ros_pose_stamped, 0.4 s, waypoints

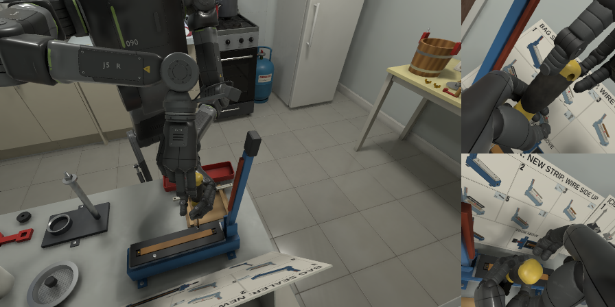R 539 -75 271, -10 4 -99, 83 -55 -11, 58, tips 15 10 124, 24 83 125, 7 83 125, -10 40 66, -22 39 59. L 558 -102 190, 65 -74 -17, -75 -66 0, 8, tips 15 -35 125, 23 -59 126, 6 -58 125, -10 -40 66, -21 -39 59. Base. Camera 877 -176 659, -63 38 -68, 52 85 -1
right_pose: {position: {x: 0.5393, y: -0.0752, z: 0.2711}, orientation: {x: -0.880, y: -0.471, z: 0.035, w: 0.042}}
right_gripper: {position: 0.0578}
right_thumb: {thumb_x: 0.0148, thumb_y: 0.0103, thumb_z: 0.1244}
right_index: {index_x: 0.0237, index_y: 0.0829, index_z: 0.1253}
right_middle: {middle_x: 0.0066, middle_y: 0.0833, middle_z: 0.1250}
right_ring: {ring_x: -0.0098, ring_y: 0.0400, ring_z: 0.0662}
right_little: {little_x: -0.0217, little_y: 0.0388, little_z: 0.0593}
left_pose: {position: {x: 0.5584, y: -0.1023, z: 0.1895}, orientation: {x: 0.698, y: -0.317, z: 0.584, w: 0.268}}
left_gripper: {position: 0.0082}
left_thumb: {thumb_x: 0.0150, thumb_y: -0.0351, thumb_z: 0.1248}
left_index: {index_x: 0.0235, index_y: -0.0586, index_z: 0.1255}
left_middle: {middle_x: 0.0064, middle_y: -0.0578, middle_z: 0.1254}
left_ring: {ring_x: -0.0098, ring_y: -0.0400, ring_z: 0.0658}
left_little: {little_x: -0.0215, little_y: -0.0392, little_z: 0.0593}
base: {forward: 0.0000, left: 0.0000, turn_left: 0.000}

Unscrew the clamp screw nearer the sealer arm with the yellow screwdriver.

right_pose: {position: {x: 0.5384, y: -0.0747, z: 0.2704}, orientation: {x: -0.998, y: -0.008, z: -0.018, w: 0.059}}
right_thumb: {thumb_x: 0.0149, thumb_y: 0.0106, thumb_z: 0.1243}
right_middle: {middle_x: 0.0066, middle_y: 0.0834, middle_z: 0.1250}
right_ring: {ring_x: -0.0099, ring_y: 0.0403, ring_z: 0.0655}
right_little: {little_x: -0.0214, little_y: 0.0390, little_z: 0.0592}
left_pose: {position: {x: 0.5583, y: -0.1019, z: 0.1898}, orientation: {x: 0.697, y: -0.317, z: 0.584, w: 0.267}}
left_gripper: {position: 0.0081}
left_thumb: {thumb_x: 0.0153, thumb_y: -0.0347, thumb_z: 0.1244}
left_index: {index_x: 0.0234, index_y: -0.0579, index_z: 0.1258}
left_middle: {middle_x: 0.0065, middle_y: -0.0580, middle_z: 0.1255}
left_ring: {ring_x: -0.0101, ring_y: -0.0401, ring_z: 0.0664}
left_little: {little_x: -0.0212, little_y: -0.0390, little_z: 0.0598}
